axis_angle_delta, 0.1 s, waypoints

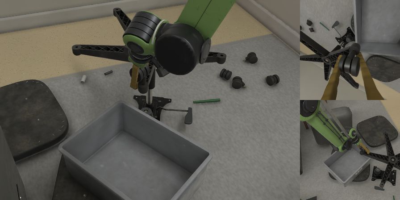R 431 -731 361, -16 -46 -87, 80 46 -39, 41. Camera 763 1 981, -34 -67 -66, -90 44 1

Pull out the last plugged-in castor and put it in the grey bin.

position: 1.3 2.7 4.0; rotation: -0.37 0.93 -0.05 0.8; gripper: 3.4
